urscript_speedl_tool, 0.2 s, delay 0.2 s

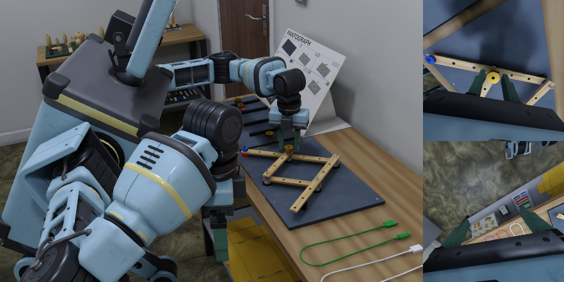R -21 513 613, 0 100 -1, 3 1 100, 110. L 185 685 1190, 0 100 0, 94 0 -35, 36. Base. Camera 744, -4 48 88, 100 8 0

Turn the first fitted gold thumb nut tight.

speedl(in_tool([0.000, 0.000, 0.000, 0.00, 0.00, 0.00]), a=5) # right
rq_move(0) # right
speedl(in_tool([-0.001, -0.002, 0.000, 0.01, 0.00, -2.07]), a=5) # left
rq_move(171) # left
set_base([0.000, 0.000, 0.00])
